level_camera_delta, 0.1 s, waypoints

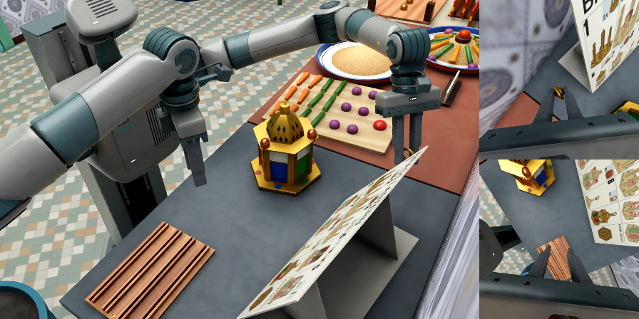R -132 554 584, 0 100 0, 35 0 -94, 42. L 337 664 699, 6 94 -34, -99 0 -17, 24. Base. Camera 794, -5 67 74, 100 8 0

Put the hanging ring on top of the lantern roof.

R499500500500500500500 L475459524501482501476 B500500500
